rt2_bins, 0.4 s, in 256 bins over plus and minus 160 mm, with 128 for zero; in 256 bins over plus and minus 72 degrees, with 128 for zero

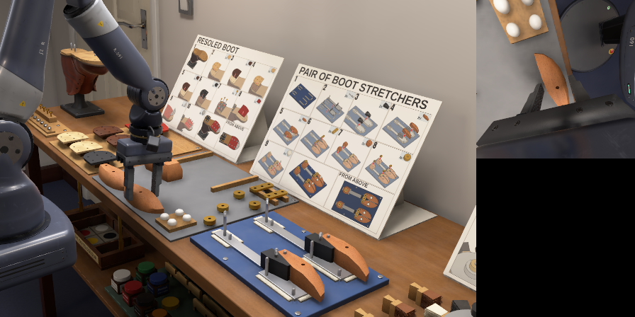R 350 -16 29, -10 0 -99, -99 6 10, 52. Base. Camera -248 -1079 577, 59 72 -36, 78 -63 2

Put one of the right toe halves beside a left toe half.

0 128 128 128 128 128 128 255 128 128 128
